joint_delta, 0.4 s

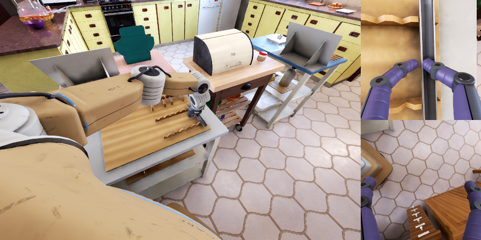R joints 37 127 15 138 -69 47 -162, 246 -377 434, 42 11 -90, 64 -74 21, 126, tips 0 -74 146, 0 74 147. L joints 76 12 -98 41 -59 -25 -90, 581 286 36, 37 24 -90, 85 -49 22, 4, tips 0 10 145, 0 -11 146. Torso joints 545. Base. Head 34 49. Camera 82 43 612, 54 37 -75, 56 -83 0

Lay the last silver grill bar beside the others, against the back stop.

R498500500499501499500500t500500500 L498498499496502502498496t500499500i500507499 B500500500
